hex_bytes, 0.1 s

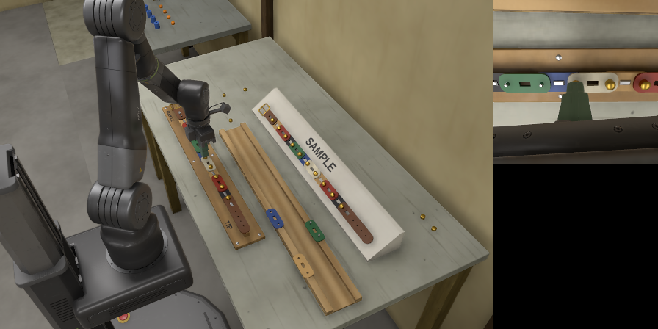R -183 962 1044, 1 100 0, 48 0 -88, 0. Base. Camera 1020, -4 70 71, 100 5 0

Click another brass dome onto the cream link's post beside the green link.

801802816800800800FEF800800800
